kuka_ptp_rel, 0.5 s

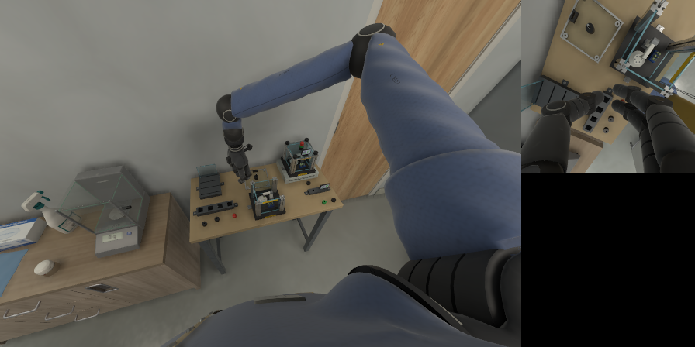R joints 100 25 -115 108 -68 1 -34, 709 -67 203, 2 -1 -100, -90 -43 -1, 13, tips 0 -18 176, 15 17 178, -15 17 178. Torso joints 894. Base. Head -14 48. Camera 135 -25 857, 64 -16 -75, -25 -97 0

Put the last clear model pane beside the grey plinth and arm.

PTP_REL {A1 -4.02, A2 -1.04, A3 6.22, A4 -4.74, A5 -0.88, A6 -4.84, A7 45.42}
GRIP(12.5)
SET_torso({t1 -1.7})
